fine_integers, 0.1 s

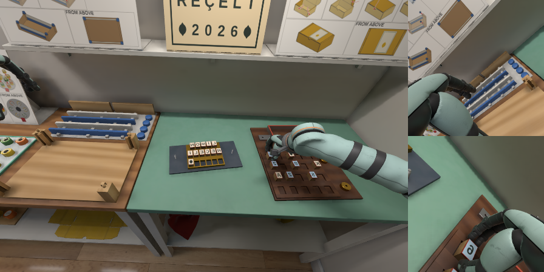R 565 -328 32, 0 0 -100, 100 -10 0, 29, tips 13 19 104, 20 60 105, 5 61 106. L 523 303 328, 0 1 -100, -100 0 0, 81, tips 13 10 103, 18 -89 104, 3 -90 105. Base. Camera 207 -12 509, 70 -11 -70, -13 -99 3
56500,-32812,3173,-23254,-21080,-11,2930,1284,1858,10403,2031,6043,10531,528,6052,10573,52298,30296,32849,-22224,22172,84,8060,1271,1031,10332,1783,-8903,10426,342,-8952,10525,0,0,0

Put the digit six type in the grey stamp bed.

56493,-32744,3078,-23252,-21082,-9,1967,1284,2252,10500,2031,5557,10531,528,5474,10571,52311,30281,32841,-22229,22176,83,8060,1270,1031,10332,1783,-8903,10426,342,-8952,10525,-1,-1,0
